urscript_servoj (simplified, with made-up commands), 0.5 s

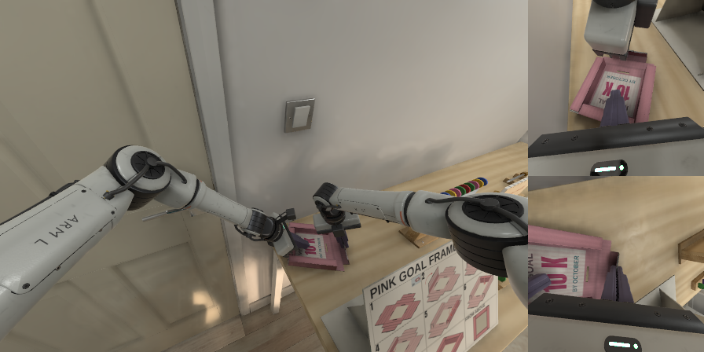R joints 83 6 -124 52 -95 73 49, 586 -197 23, 11 -41 -91, 5 -91 41, 2. L joints 88 6 -141 72 -121 -5 46, 560 -61 19, 32 -62 -72, -89 -45 0, 0. Torso joints 388. Base. Camera 153 15 612, 79 13 -60, 17 -99 0
right: servoj([1.4544, 0.1031, -2.1613, 0.9084, -1.6667, 1.2713, 0.8474])
right: rq_move(251)
left: servoj([1.5346, 0.1052, -2.4638, 1.2541, -2.1159, -0.0788, 0.8011])
left: rq_move(255)
set_torso([0.388])
set_base([0.000, 0.000, 0.0000])

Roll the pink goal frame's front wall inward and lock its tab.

right: servoj([1.4961, 0.1714, -2.1251, 0.9936, -1.6421, 1.2450, 0.8419])
right: rq_move(185)
left: servoj([1.5284, 0.0785, -2.4964, 1.2310, -2.1070, -0.0865, 0.8220])
set_torso([0.387])
set_base([0.000, 0.000, -0.0001])
